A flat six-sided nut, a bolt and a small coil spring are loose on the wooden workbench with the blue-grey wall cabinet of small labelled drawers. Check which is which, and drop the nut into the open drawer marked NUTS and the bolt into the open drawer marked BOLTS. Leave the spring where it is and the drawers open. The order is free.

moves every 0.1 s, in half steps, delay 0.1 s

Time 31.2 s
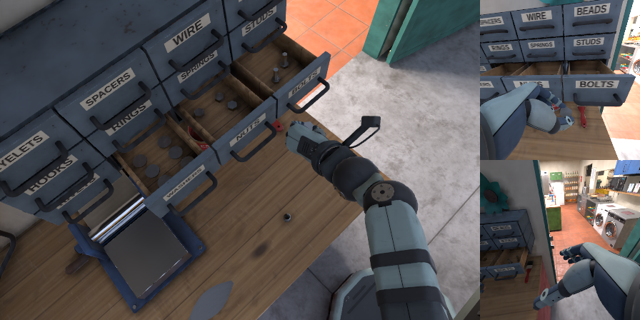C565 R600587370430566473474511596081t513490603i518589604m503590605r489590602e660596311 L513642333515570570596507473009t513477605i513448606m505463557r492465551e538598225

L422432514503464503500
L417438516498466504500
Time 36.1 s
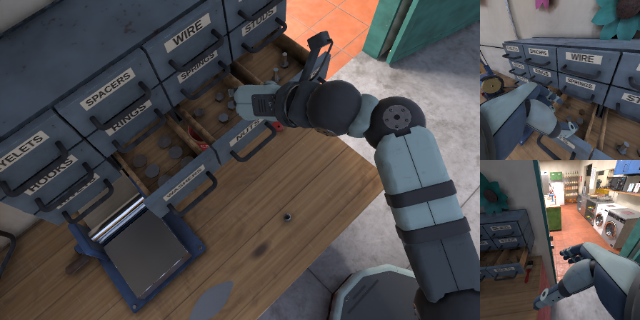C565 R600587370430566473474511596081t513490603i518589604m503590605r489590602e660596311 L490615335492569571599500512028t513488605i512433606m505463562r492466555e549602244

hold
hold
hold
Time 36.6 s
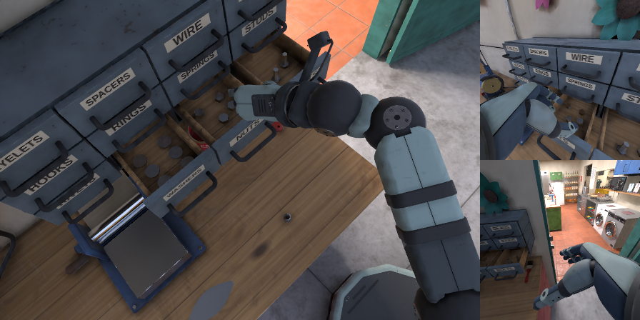C565 R600587370429566473474511596081t513490603i518589604m503590605r489590602e660596311 L490615335492569571599500512028t513488605i512433606m505463562r492466555e549602244

hold
hold
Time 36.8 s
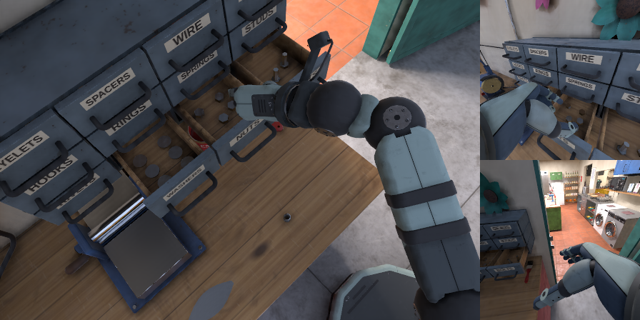C565 R600587370429566473474511596081t513490603i518589604m503590605r489590602e660596311 L490615335492569571599500512028t513488605i512433606m505463562r492466555e549602244

hold
hold
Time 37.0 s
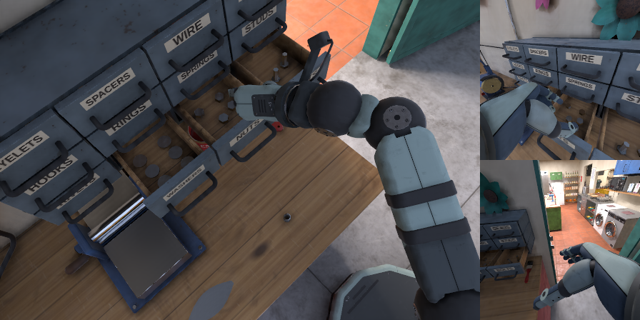C565 R600587370429566473474511596081t513490603i518589604m503590605r489590602e660596311 L490615335492569571599500512028t513488605i512433606m505463562r492466555e549602244

hold
hold
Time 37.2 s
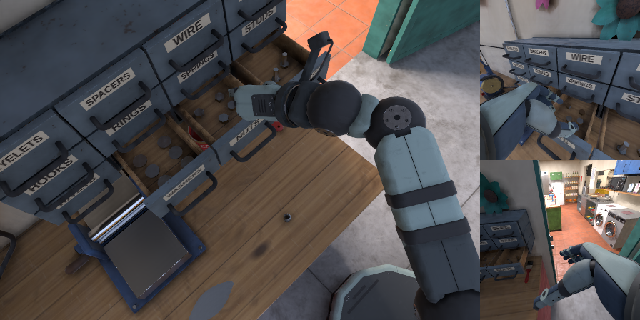C565 R600587370429566473474511596081t513490603i518589604m503590605r489590602e660596311 L490615335492569571599500512028t513488605i512433606m505463562r492466555e549602244

done
